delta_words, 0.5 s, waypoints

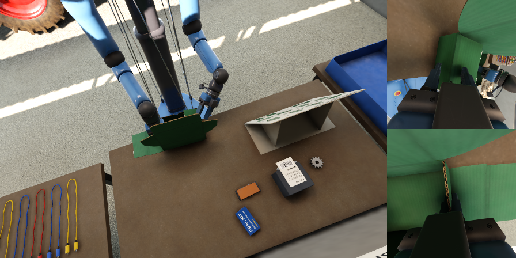R -278 899 404, 6 97 -22, -95 -1 -31, 6. L -47 828 487, -46 69 -56, -74 -65 -20, 50. Base. Camera 1717, -10 89 45, 99 11 0

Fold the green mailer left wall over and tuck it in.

R down 12 away 2 tipright 1 close 6 L left 23 down 37 near 5 tipaway 7 tipright 23 open 1 B500500500
